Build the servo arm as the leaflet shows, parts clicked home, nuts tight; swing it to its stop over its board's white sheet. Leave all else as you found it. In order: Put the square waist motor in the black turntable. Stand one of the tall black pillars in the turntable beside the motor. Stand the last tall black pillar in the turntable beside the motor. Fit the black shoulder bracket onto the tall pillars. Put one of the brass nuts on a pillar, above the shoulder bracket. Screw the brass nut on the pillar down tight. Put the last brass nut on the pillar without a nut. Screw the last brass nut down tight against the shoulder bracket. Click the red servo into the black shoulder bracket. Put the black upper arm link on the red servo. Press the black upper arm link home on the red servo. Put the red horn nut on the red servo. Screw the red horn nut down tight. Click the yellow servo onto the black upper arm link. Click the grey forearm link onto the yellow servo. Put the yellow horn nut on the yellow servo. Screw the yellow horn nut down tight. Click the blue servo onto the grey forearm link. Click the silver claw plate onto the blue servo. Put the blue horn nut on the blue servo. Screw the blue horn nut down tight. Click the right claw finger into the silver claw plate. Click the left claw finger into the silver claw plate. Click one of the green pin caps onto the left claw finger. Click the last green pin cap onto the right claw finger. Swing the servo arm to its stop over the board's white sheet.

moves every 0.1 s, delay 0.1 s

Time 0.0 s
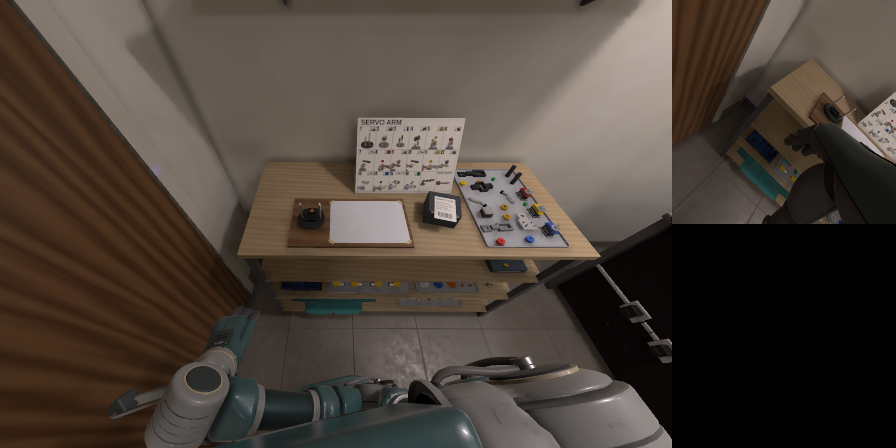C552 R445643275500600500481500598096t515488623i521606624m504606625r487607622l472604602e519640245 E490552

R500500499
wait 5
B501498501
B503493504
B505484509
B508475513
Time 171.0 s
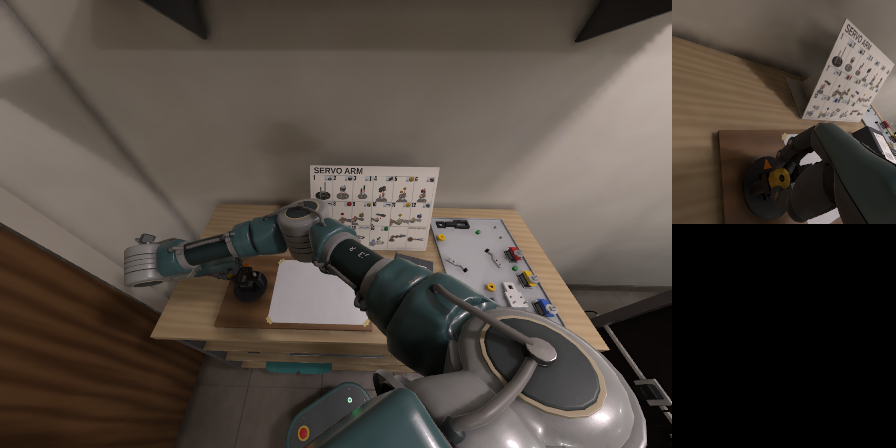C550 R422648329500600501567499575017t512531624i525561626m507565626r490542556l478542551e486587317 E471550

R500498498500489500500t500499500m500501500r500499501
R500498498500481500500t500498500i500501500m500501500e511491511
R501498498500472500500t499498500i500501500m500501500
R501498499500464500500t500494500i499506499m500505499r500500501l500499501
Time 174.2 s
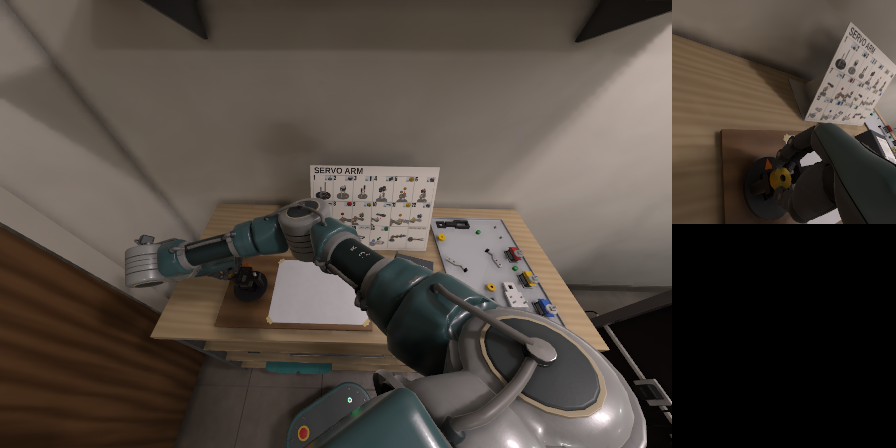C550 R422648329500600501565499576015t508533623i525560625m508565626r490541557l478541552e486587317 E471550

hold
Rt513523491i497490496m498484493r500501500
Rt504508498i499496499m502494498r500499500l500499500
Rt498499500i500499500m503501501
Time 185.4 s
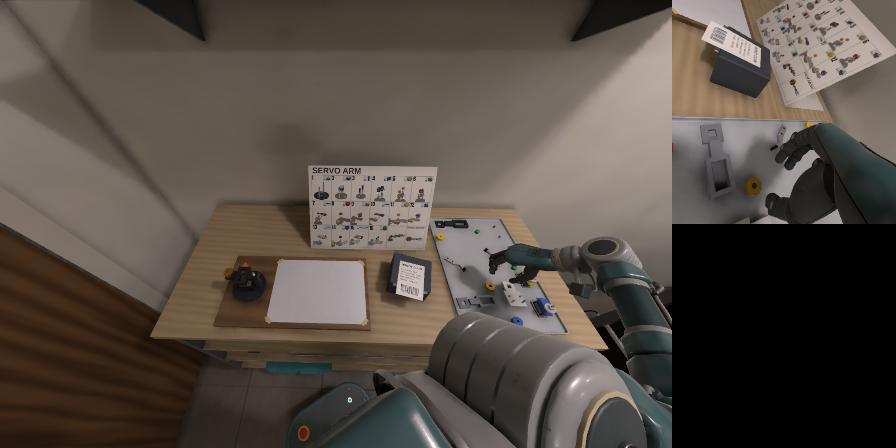C550 R623656330500600502426499568036t515521624i524573626m507572626r490540566l478539559e607598244 E471550

hold
hold
hold
R498499501
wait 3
R498510499499500500500
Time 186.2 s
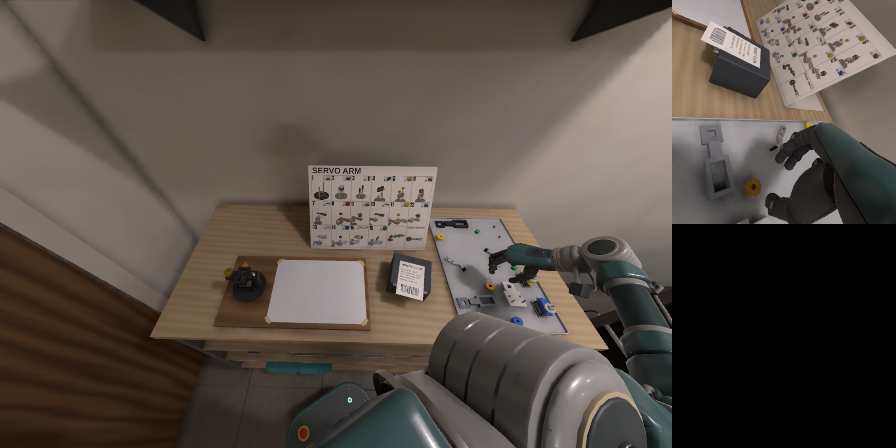C550 R622656331500600502426499568036t515521624i524573626m507572626r490540566l478539559e607598244 E471550

R498521498499499501500
R498524498
R498519499
R498510499
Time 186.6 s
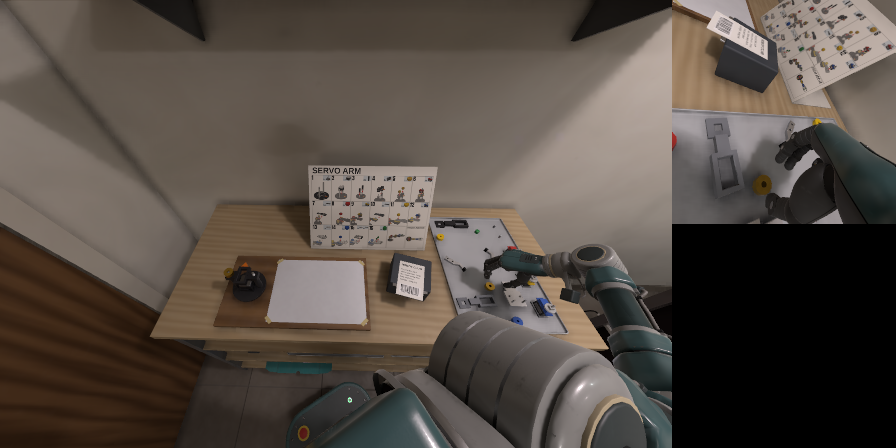C550 R622665330499600501426499567036t515521624i524573626m507572626r490540566l478539559e605601246 E471550

hold
hold
hold
R499508500499500499500
R499515499
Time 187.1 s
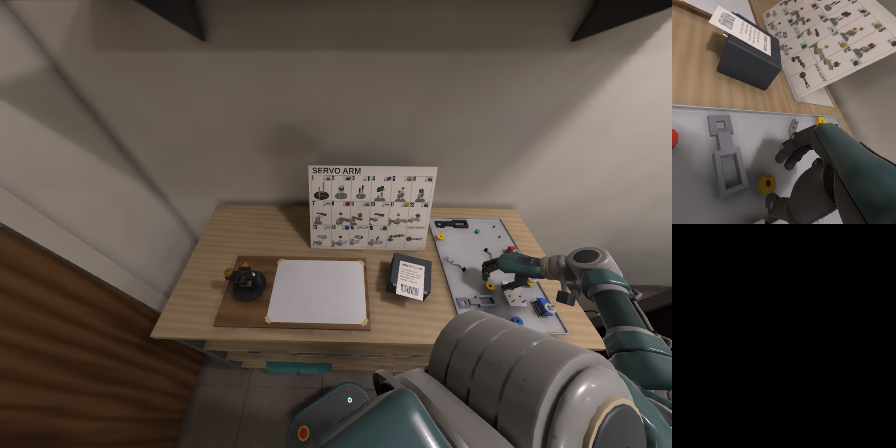C550 R622666330499600501426499567036t515521624i524573626m507572626r490540566l478539559e605601246 E471550

R499517500
R499515499
R499509500
hold
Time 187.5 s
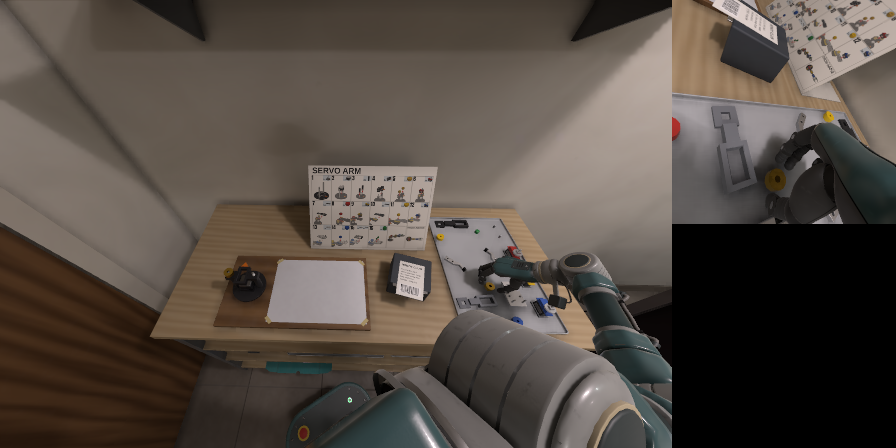C550 R622673330500600500426500567036t515521624i524573626m507572626r490540566l478539559e604603248 E471550

hold
hold
Rt500505500i500493500m500494500
Rt500511500i500487500m500488500
Rt500511501m500488500
